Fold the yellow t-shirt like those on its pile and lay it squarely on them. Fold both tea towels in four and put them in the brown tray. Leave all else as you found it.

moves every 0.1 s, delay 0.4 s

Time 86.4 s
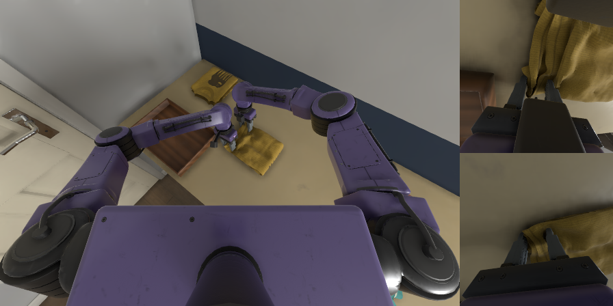C566 R523669362515598488577481440033e566579313 L501669335515598489578482440033e420601303 E500566

R505503497 L507504496498500498500
R505504498499500498493 L505504496498500498493
R505504497 L505504496498500498500
R505504498499500499492 L504504497498500498492
R504504498499500499492 L503504498499500499492
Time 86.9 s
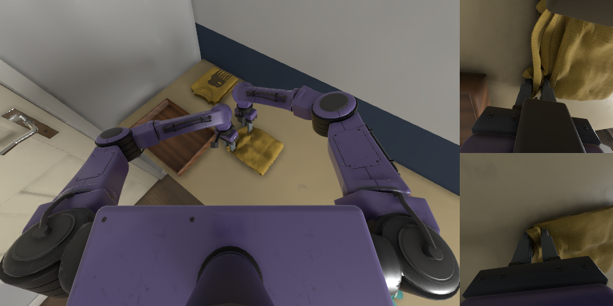C566 R524668361518597486577478440022e567579313 L502668334517598487577479440022e419602303 E500566

R503504499499500499495 L502505499499500500495
R502504499499500499495 L501505499500500501495
hold
hold
hold
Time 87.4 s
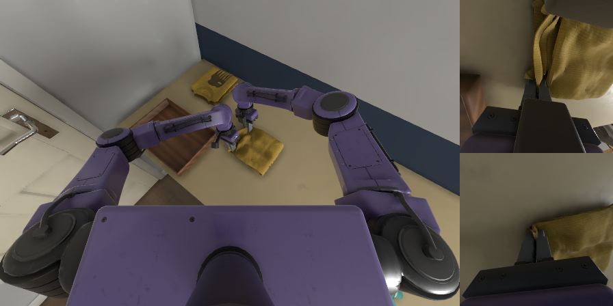C566 R525668360519597485577476440007e567579313 L504668333520597485577475441008e420602302 E500566

L500505499499501500500
hold
hold
hold
R502498499500500501500 L501499499500500502500
R503492499501500502500 L502493498501500502500e501498501
